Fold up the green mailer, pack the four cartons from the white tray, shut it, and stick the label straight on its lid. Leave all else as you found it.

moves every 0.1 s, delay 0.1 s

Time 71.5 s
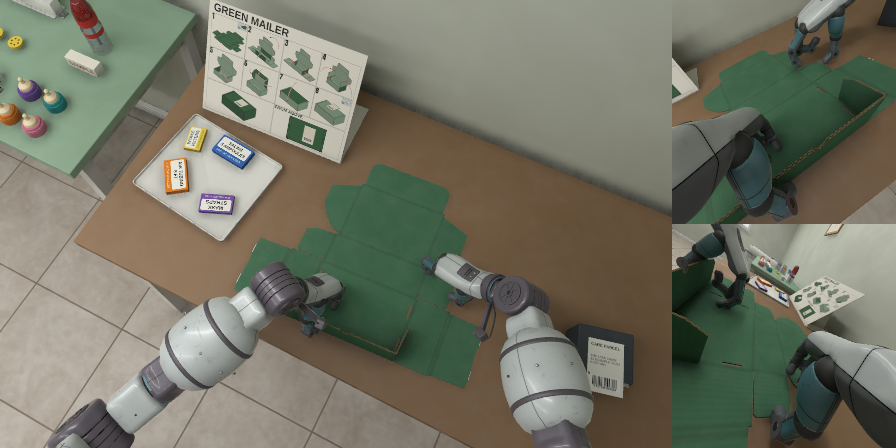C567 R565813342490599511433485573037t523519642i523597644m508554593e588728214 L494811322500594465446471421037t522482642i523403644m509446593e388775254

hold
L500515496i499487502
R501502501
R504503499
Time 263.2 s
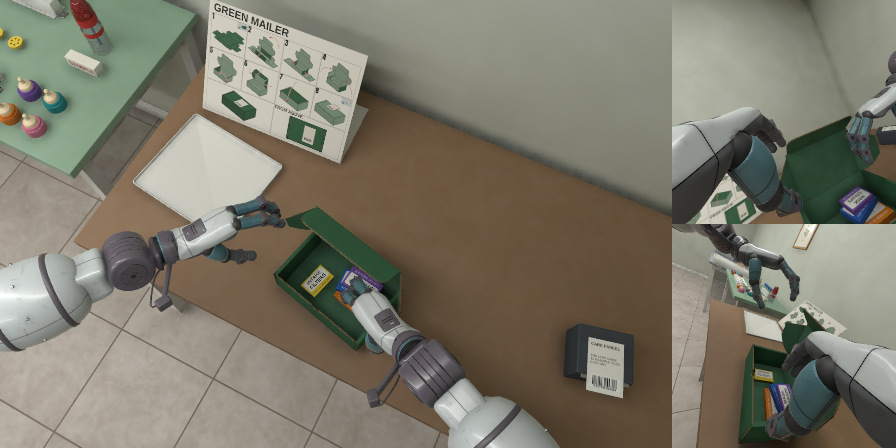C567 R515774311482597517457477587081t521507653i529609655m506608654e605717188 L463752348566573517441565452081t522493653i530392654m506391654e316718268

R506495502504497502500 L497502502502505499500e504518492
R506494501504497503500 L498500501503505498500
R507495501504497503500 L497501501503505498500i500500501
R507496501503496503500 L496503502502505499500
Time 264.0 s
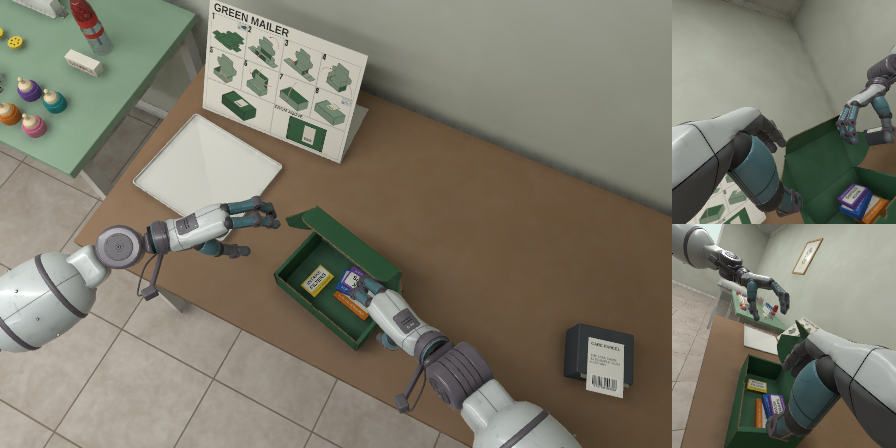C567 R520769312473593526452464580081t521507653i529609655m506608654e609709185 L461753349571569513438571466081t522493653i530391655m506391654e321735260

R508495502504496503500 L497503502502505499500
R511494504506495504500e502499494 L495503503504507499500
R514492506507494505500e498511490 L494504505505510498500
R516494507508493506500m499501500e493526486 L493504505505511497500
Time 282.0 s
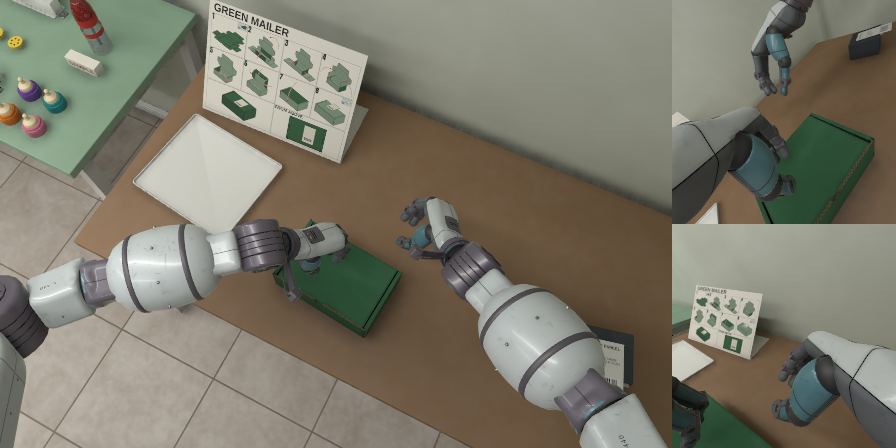C567 R543768356457588520530493595031t521532653i530583654m506583655e601678221 L494778347500600500417500444029t521467653i530418655m505418655e362723299

Rt500502500i500499500 Lt500499500
Rt500506499i500497500m500498500 Lm500499500
Rt500500501i500500501m500501500
Rt500498500i500501500m500501500
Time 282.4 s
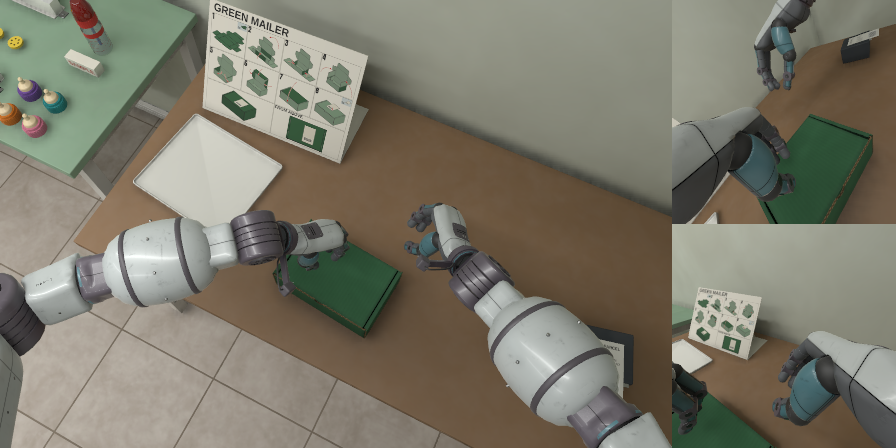C567 R543767355457588520529493595024t521536653i530581654m506581654e601678222 L494778348501600500416501445027t522466653i530418655m505419654e362723299

Ri500502500
R501501498 L501500498
R501502498 L501501499
L501501499
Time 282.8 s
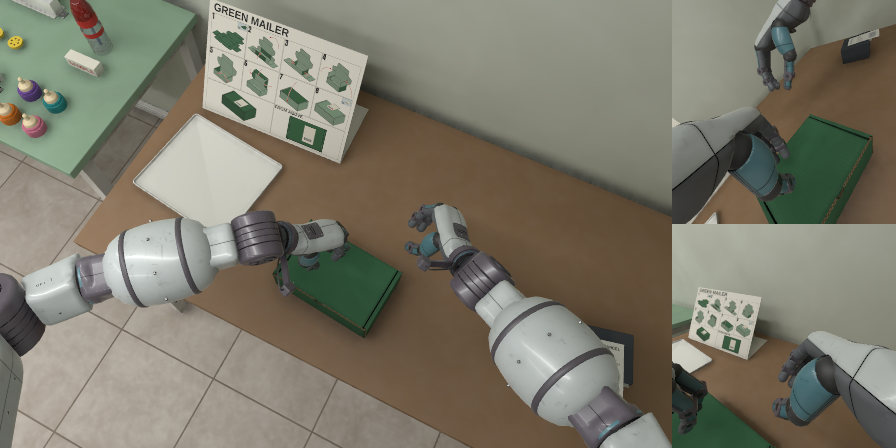C567 R544767354457588520529493595029t521533653i530583654m506583654e602678221 L494778347501600500416501445027t522466653i530418655m505418654e362723299

hold
hold
hold
R500501500
R501503499
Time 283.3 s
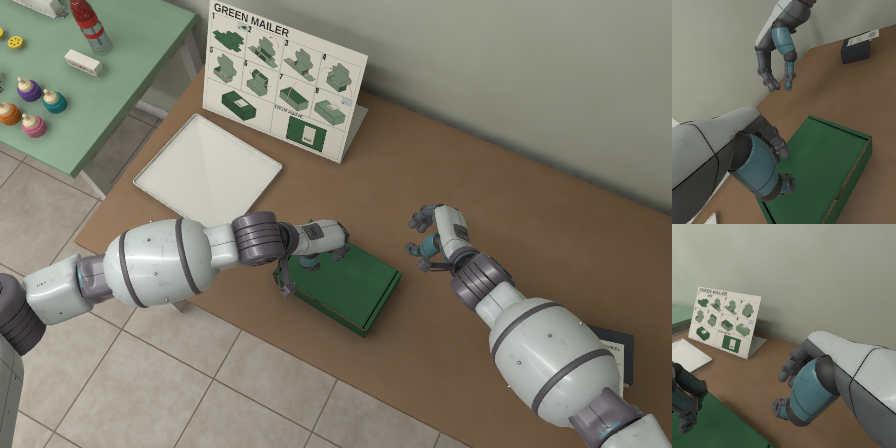C567 R544767354457588520529493595029t521533653i530583654m506583654e602678221 L494778347501600500416501445027t522466653i530418655m505418654e362723299

R504506495501499501500
R509511489502497502500
R514515483504496503500
R518518478505495503500e511514476
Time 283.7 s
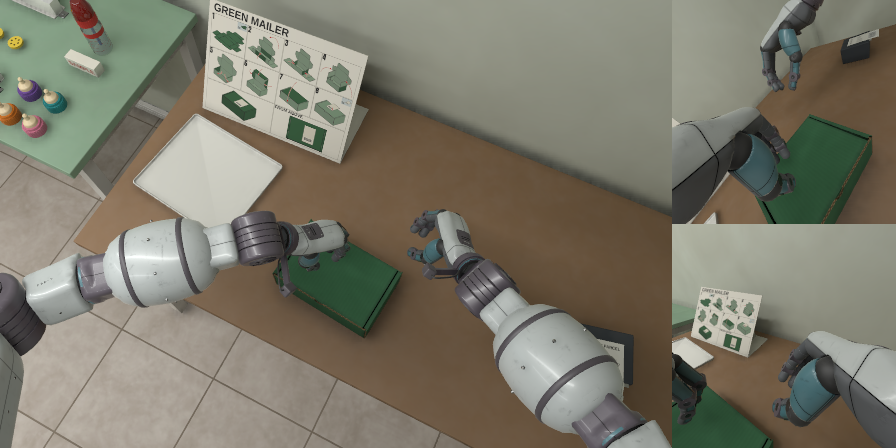C567 R547771351454587520526491596029t521533653i530583654m506583654e604680217 L494778348501600500416501445027t522466653i530418655m505418654e362723299

R522521473507494503500e513518470
R527523468509494503500
R533525463511496503500
R538523458514497502500e514518454
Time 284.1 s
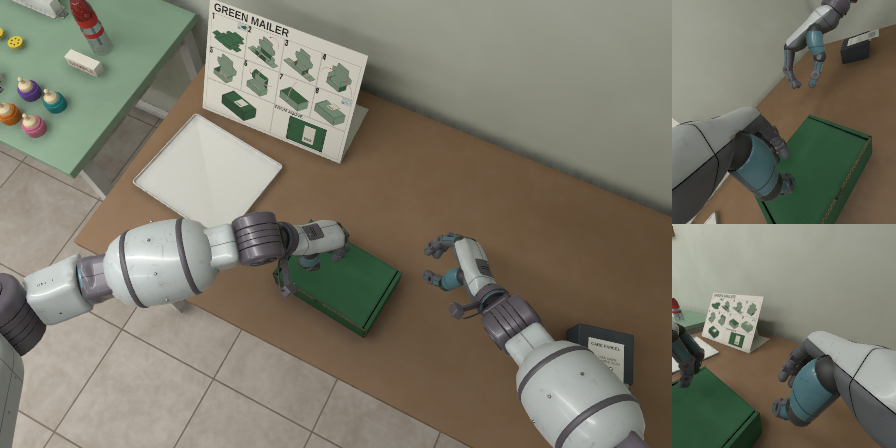C567 R557779339450582527520481596029t521533653i530583654m506583654e609686204 L494778347501600500416501445027t522466653i530418655m505418654e362723299

R544524453516498500500e513517450
R549521449517501498500e512513449
R554520445518503496500e510510447
R558516441519506493500e508508445
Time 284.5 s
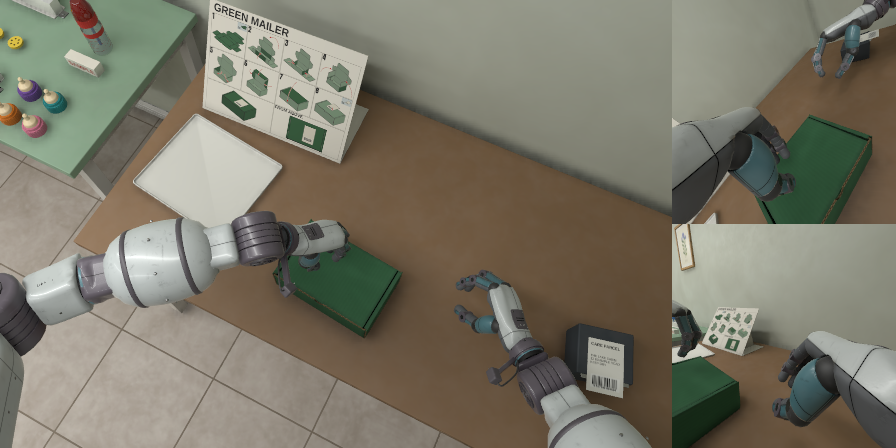C567 R577788320452576545519459589029t521533653i530583654m506583654e614692183 L494778347501600500416501445027t522466653i530418655m505418654e362723299

R562512438519508490500e506504445
R564509435518511488500e504501446
R564507432516512486500e502499449
R562502432515513485500e500496451
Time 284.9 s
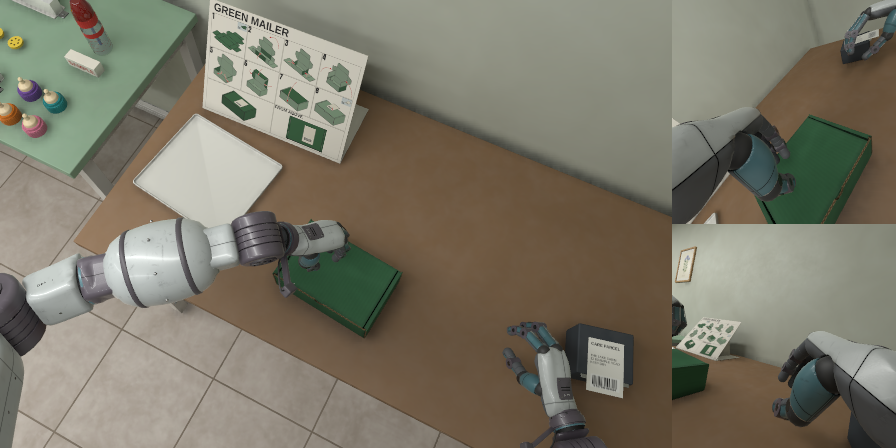C567 R603791295472568568521435573030t521533653i530583654m506583654e616693161 L494778347501600500416501445027t522466653i530418655m505418654e362723299

R559498434513514484500e499494455
R554497436511514484500e498493460
R547496441508513484500e498492466
R541493449507512486500
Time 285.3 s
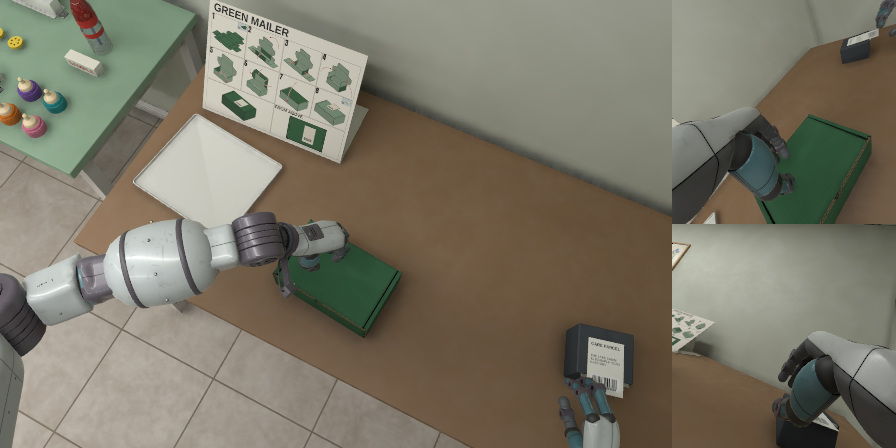C567 R626789270500559581517421558030t521533653i530583654m506583654e616690144 L494778347501600500416501445027t522466653i530418655m505418654e362723299

R533493457505510488500
R524494467504508490500
R515495479502505493500
R507499490501503497500
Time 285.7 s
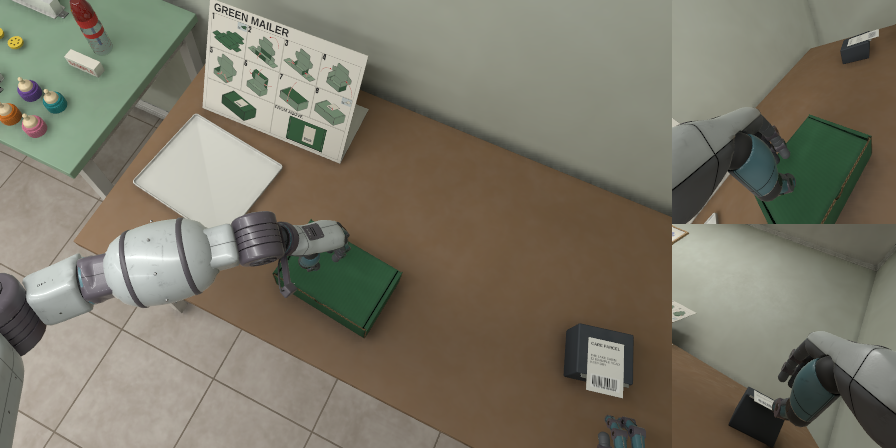C567 R638786256517553583511415552030t521533653i530583654m506583654e615687137 L494778347501600500416501445027t522466653i530418655m505418654e362723299

hold
hold
R500500500
hold
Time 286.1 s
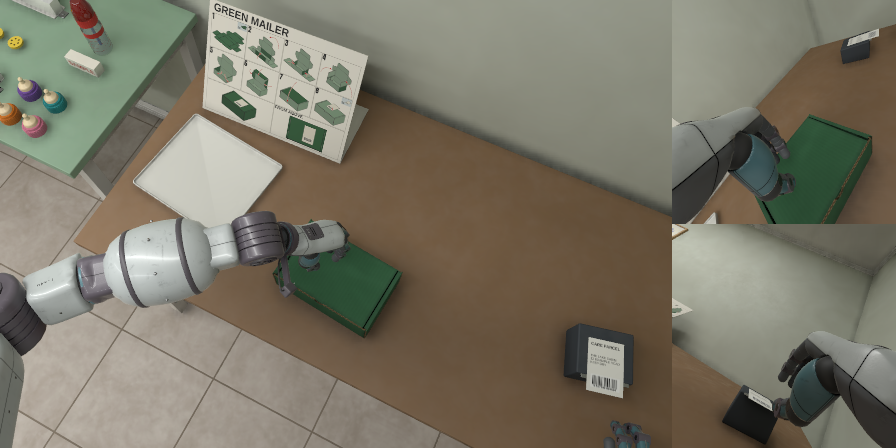C567 R638786256518553583511415552030t521533653i530583654m506583654e615687136 L494778347501600500416501445027t522466653i530418655m505418654e362723299

hold
hold
R499500501
R499500502
hold
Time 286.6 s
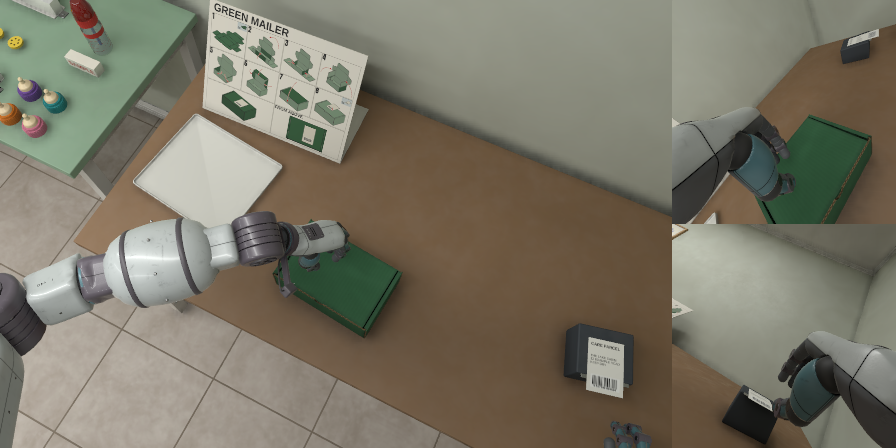C567 R638786256518553583512415552030t521533653i530583654m506583654e615687136 L494778347501600500416501445027t522466653i530418655m505418654e362723299

hold
hold
R502512513502500499500 L498500508500510500500
R505524526504500499500 L496500516500519500500
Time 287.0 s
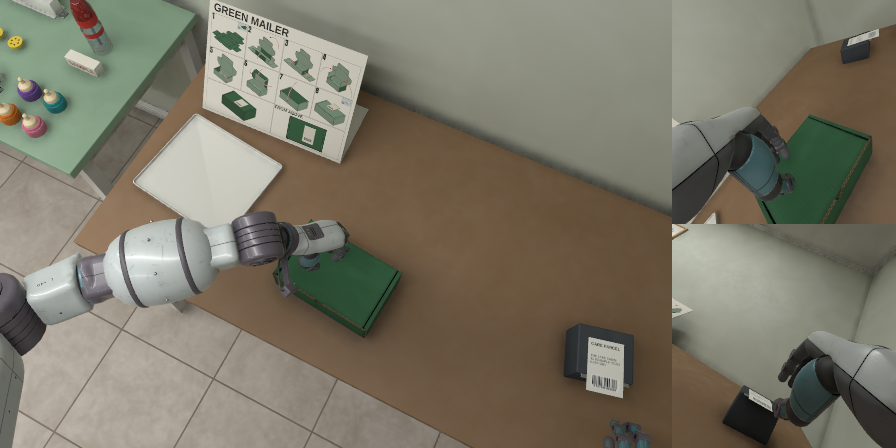C567 R639786257519552583511415551030t521533653i530583654m506583654e615689138 L494778348501600500414501449027t522466653i530418655m505418654e362723299

R507532536505500499500 L494499523500524500500
R509529536504501499500e497532545 L495500523500525499500
R508519533 L495498522500525499500
R507508530 L494497520501524499500
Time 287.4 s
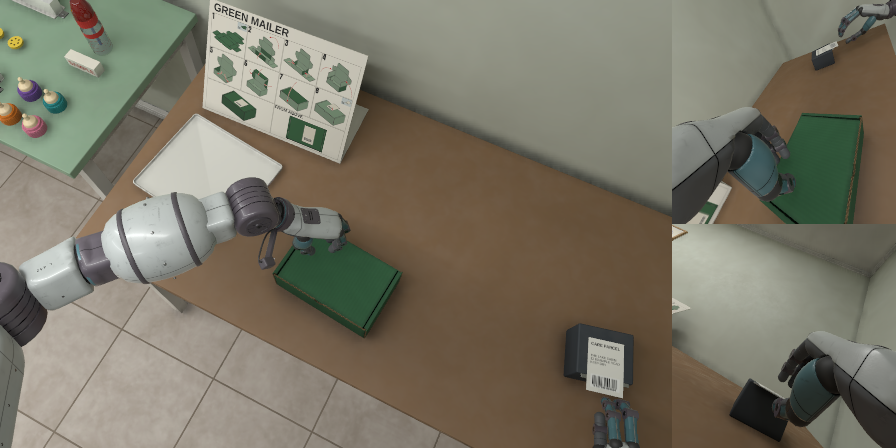C567 R641797271519547586510412546030t521533653i530583654m506583654e614701156 L492778357501600500402500481027t522466653i530418655m505418654e365718302

R506503525 L494499519500524499500
R505501522 L494500519500525499500
R504500514 L495499521500525500500
L495499521501525500500
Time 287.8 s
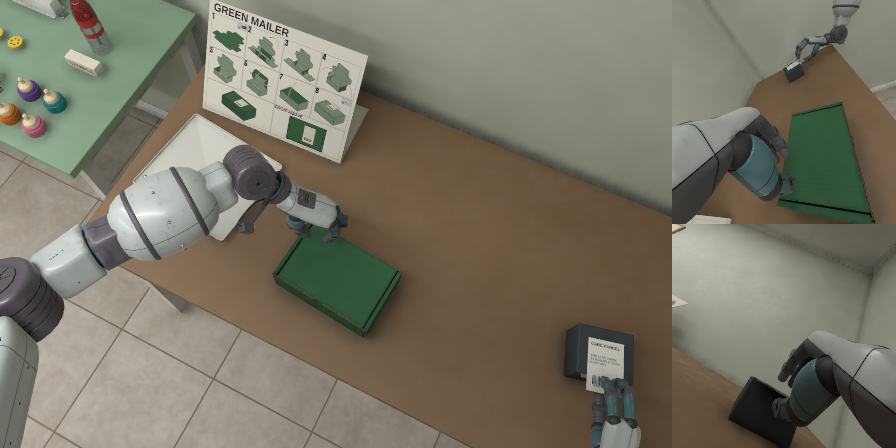C567 R643798279519547586510412546030t521533653i530583654m506583654e614704161 L490777363502600499401502511027t522466653i530418655m505418654e371718304

L495500520501524500500
L495500519501523500500
L497499512500515501500
hold
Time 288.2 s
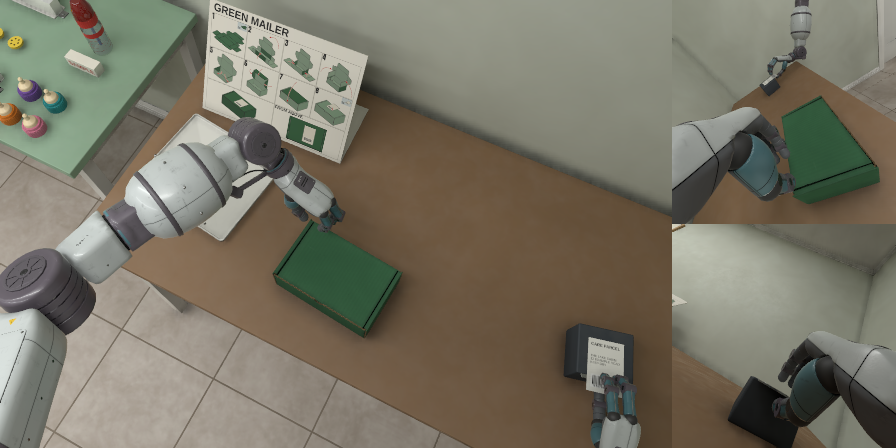C567 R643798280519547586510412546030t521533653i530583654m506583654e613705161 L487776371503600499410503544027t522466653i530418655m505418654e386716308

hold
hold
hold
hold
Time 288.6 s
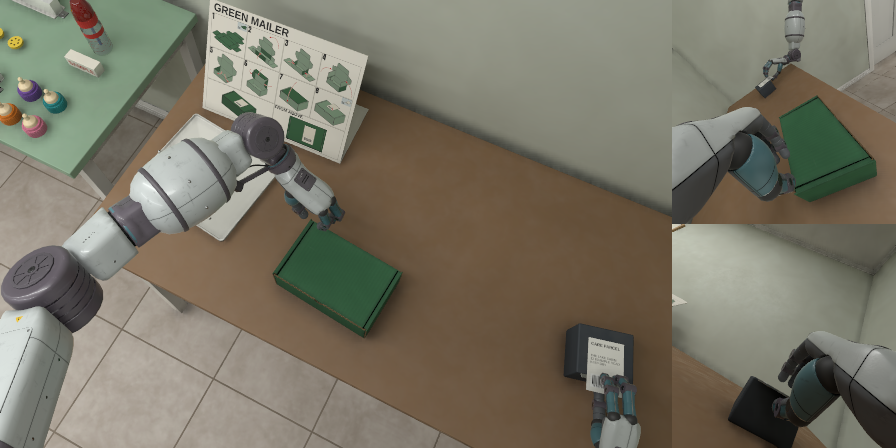C567 R643798280519547586510412546030t521533653i530583654m506583654e613705161 L487776371501600499410502544027t522466653i530418655m505418654e387716308

L500501501
L499501502
hold
hold
hold
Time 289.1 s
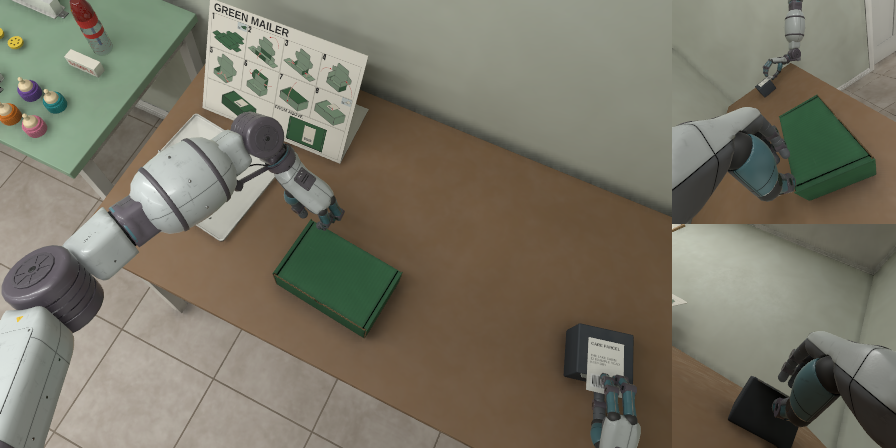C567 R643798280519547586510412546030t521533653i530583654m506583654e613705161 L487777372501600499410502544027t522466653i530418655m505418654e387716308

Rt500503500i500497500m500497500
Rt500505500i500496500m500495500
Ri500496500m500495500
Rt500504500i500495500m500495500
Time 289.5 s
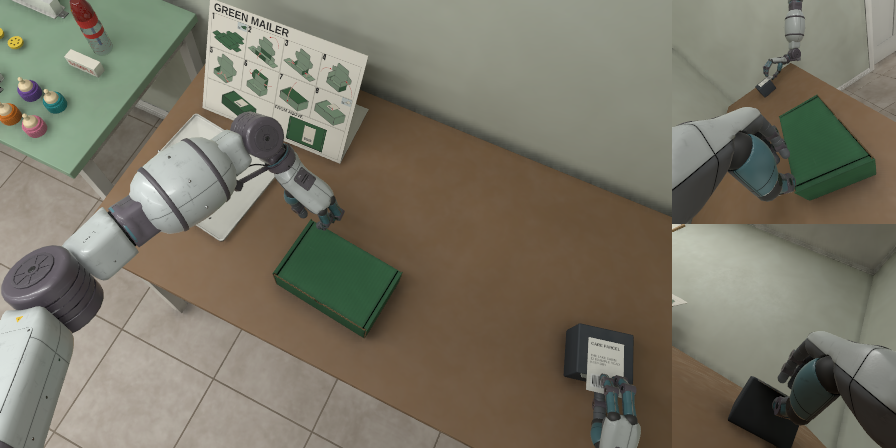C567 R643798280519547586510412546022t521537653i530579654m506578654e613705161 L487777372501600499410502544027t522466653i530418655m505418654e387716308

Rt500503500i500495500m500495500
Rt500503500i500495500m500495500
Rt500503500i500495500m500495500
Rt500503500i500495500m500495500
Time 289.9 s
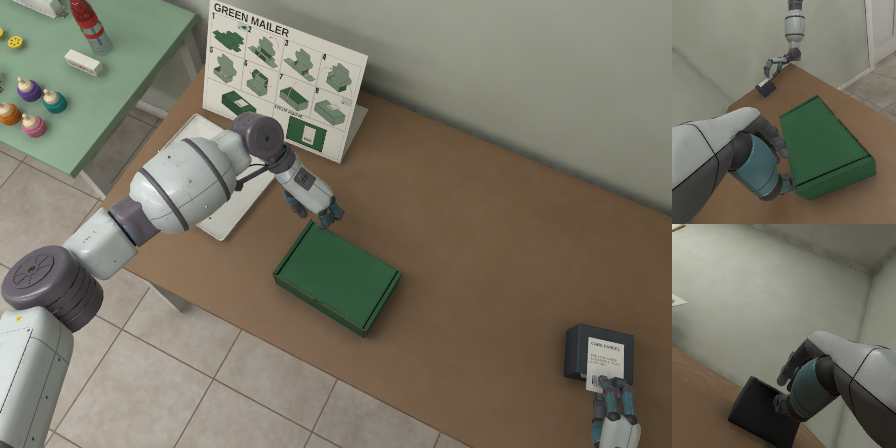C567 R643798280519547586510412546012t522541653i530573655m506572655e613705161 L487777372501600499410502544027t522466653i530418655m505418654e387716308

Rt500503500i500495500m500495500
Rt500504500i500495500m500495500
Ri500495500m500495500
Rt500504500i500495500
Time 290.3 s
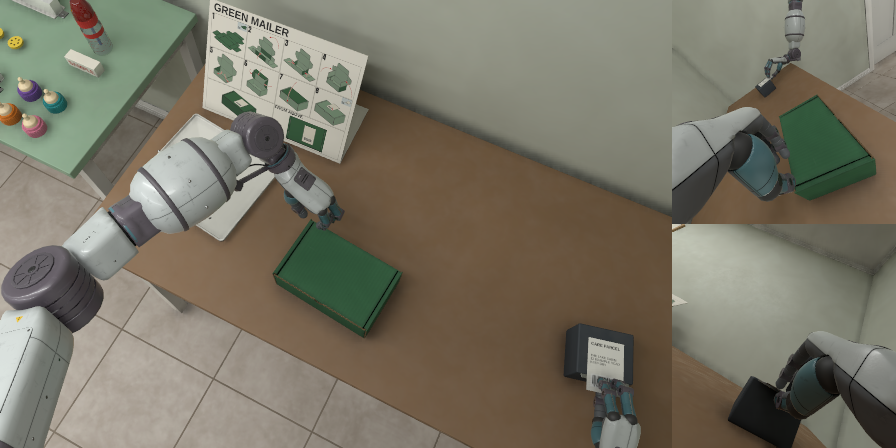C567 R643798280519547586510412546003t522544653i530568655m506567655e613705161 L487777372501600499410502544027t522466653i530418655m505418654e387716308

Rt500501500i500499499m500499499
Rt500504498i500498498m500498498
Rt500508498i500496498m500497498
Rt501508497i500495498m500496498
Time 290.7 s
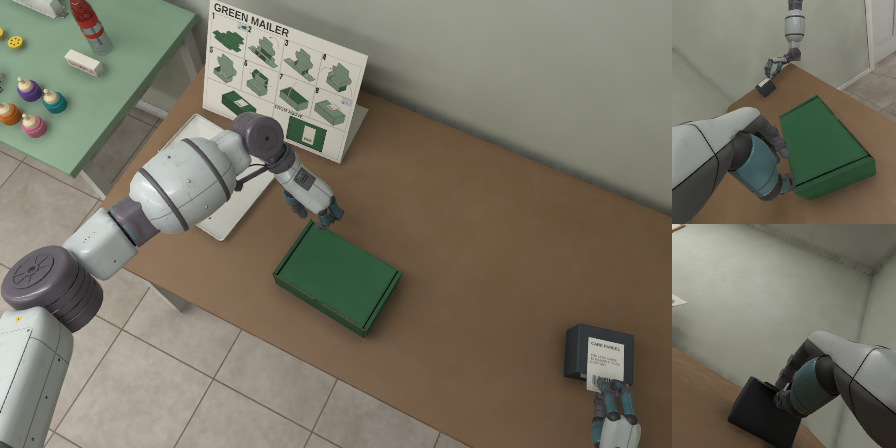C567 R643798280519547586510412546000t522546653i530566654m506567654e613705161 L487777372501600499410502544027t522466653i530418655m505418654e387716308

hold
hold
R500501500500500500500
hold
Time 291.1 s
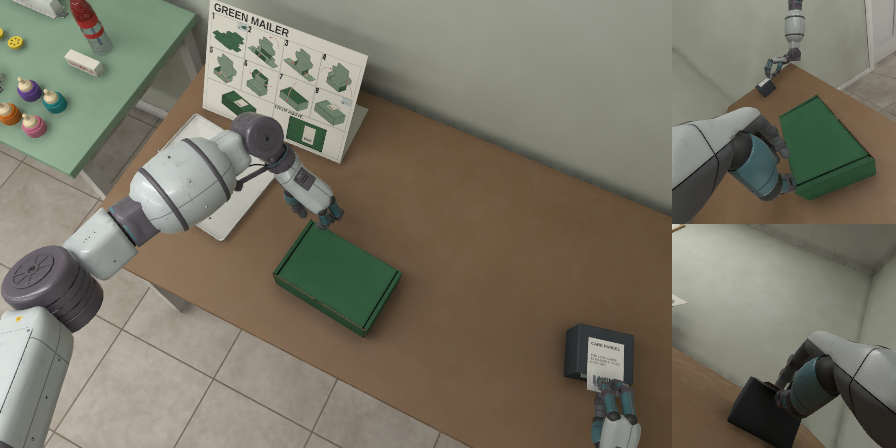C567 R643798280519547586510412546000t522547652i530566654m506566654e613705161 L487777372501600499410502544027t522466653i530418655m505418654e387716308

hold
hold
Rt500506499
hold
hold
